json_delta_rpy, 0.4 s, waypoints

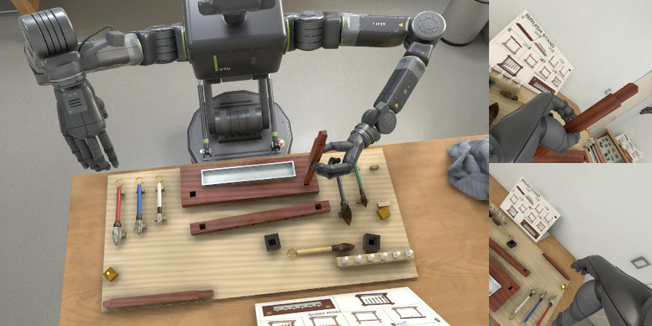R 500 -295 416, 0 0 -100, 98 18 0, 96, tips 15 -12 123, 21 106 124, 4 106 125, -13 107 122, -28 104 102. L 503 171 197, 0 -100 0, -100 0 0, 17, tips 15 -29 124, 24 -60 125, 7 -61 125, -10 -43 56, -21 -39 53. Base. Camera 888 -46 1090, -41 3 -91, 11 99 -2

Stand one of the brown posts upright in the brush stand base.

{"right": {"position": {"x": -0.2, "y": -0.4, "z": 0.0}, "rotation": {"roll": 0.1, "pitch": 0.0, "yaw": 0.0}}, "left": {"position": {"x": 1.5, "y": 0.9, "z": -6.3}, "rotation": {"roll": -0.1, "pitch": 0.7, "yaw": 0.7}, "grip": 0.02, "thumb": {"thumb_x": 2.1, "thumb_y": -22.0, "thumb_z": -7.0}, "index": {"index_x": -1.2, "index_y": 10.3, "index_z": -4.0}, "middle": {"middle_x": -1.2, "middle_y": 10.4, "middle_z": -4.1}, "ring": {"ring_x": 0.7, "ring_y": 0.6, "ring_z": 0.1}, "little": {"little_x": 1.0, "little_y": 0.1, "little_z": 0.4}}, "base": {"forward": 0.5, "left": -0.5, "turn_left": 0.0}}
